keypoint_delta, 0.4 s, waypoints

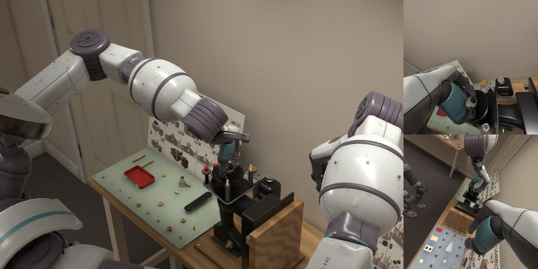R 267 781 898, 10 99 -14, -58 17 80, 4, tips 22 40 153, 24 76 155, 8 54 93. L 35 871 1135, 0 100 1, -28 1 -96, 23, tips 15 -33 152, 34 -76 154, 9 -77 154. Base. Camera 1948, -2 56 83, 100 4 0

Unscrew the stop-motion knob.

R500499500497501504503500497t500500500i499500500m500500500 L501499500506501513490501487t517458483i496522491m499519491 B500500500
